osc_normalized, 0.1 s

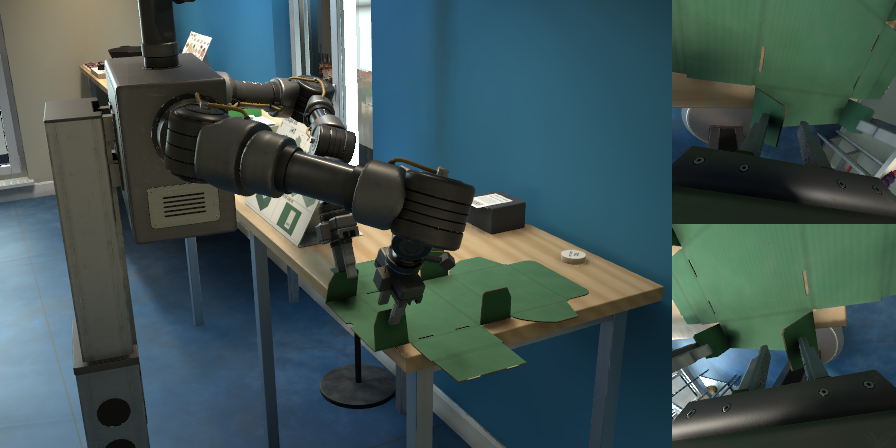R 413 -182 72, -4 43 -90, 8 -90 -43, 40. L 394 9 71, 4 -43 -90, 9 -90 44, 41. Base. Camera -93 -1437 739, 29 89 -34, 95 -32 -3

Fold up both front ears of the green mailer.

[-0.007, 0.060, -0.060, 0.000, 0.000, 0.000, 0.27, 0.005, -0.057, -0.059, 0.000, 0.000, 0.000, 0.26, 0.000, 0.000, 0.000]
